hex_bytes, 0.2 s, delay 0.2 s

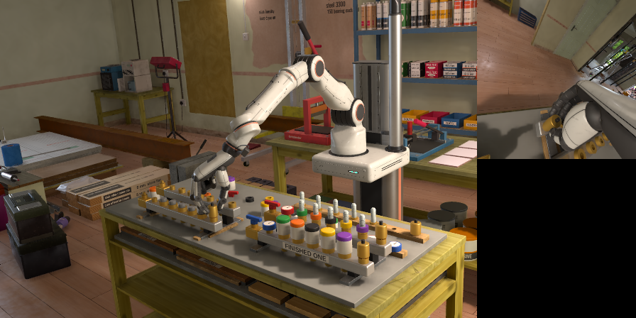R -138 622 1664, 0 100 0, -100 0 -8, 22, tips 14 44 176, 35 88 177, 8 87 177, -14 61 79, -31 60 72. Base. Camera 742, -2 27 96, 100 8 0

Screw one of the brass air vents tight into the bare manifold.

8008057F880080080FC948107C38038028278028028278028017F18168037F3813800800800
